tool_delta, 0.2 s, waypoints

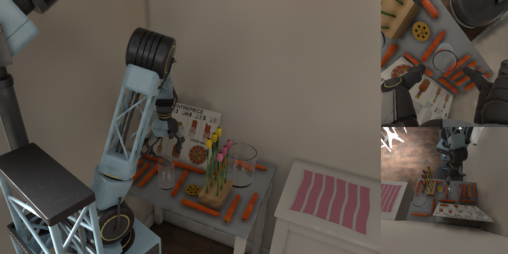R -97 867 1237, 0 100 1, -95 1 -30, 90, tips 0 -58 176, 30 125 157, 0 55 178, -30 125 157. Base. Camera 1806, 1 51 86, 100 -2 0

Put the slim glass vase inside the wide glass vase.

R500501508500500499501t500499500i500500500m500500500r500500500
